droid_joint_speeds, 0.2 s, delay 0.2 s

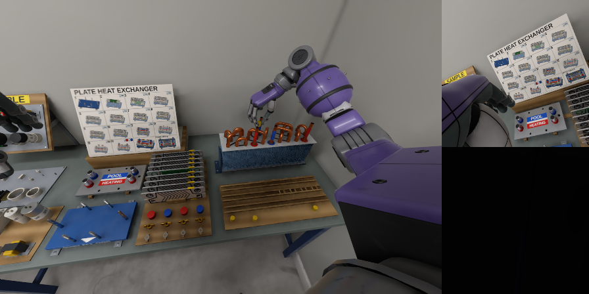R joints 56 53 -11 76 88 -103 -63, 462 -381 278, 0 0 -100, 34 94 0, 8, tips 15 33 124, 24 56 125, 6 56 125, -10 42 56. L joints 125 58 -82 127 -99 91 -111, 408 167 444, 0 0 -100, -100 0 0, 96, tips 15 12 123, 21 -106 124, 4 -106 125, -13 -107 122. Torso joints 518. Base. Head -27 44. Camera 102 -37 609, 64 -33 -70, -46 -89 0

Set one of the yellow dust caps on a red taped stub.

[-0.12, 0.00, 0.07, 0.04, 0.03, 0.10, -0.06, 1.00, 0.000, 0.000, 0.000, 0.000, 0.000, 0.000, 0.000, 0.000, 0.000, 0.000, 0.000, 0.000, -0.01, 0.00, 0.00, -0.01, 0.00, -0.01, -0.01, 0.00, 0.000, 0.000, 0.000, 0.000, 0.000, 0.000, 0.000, 0.000, 0.000, 0.000, 0.000, 0.000, 0.000, 0.000, 0.000, 0.00, 0.00, 0.00]
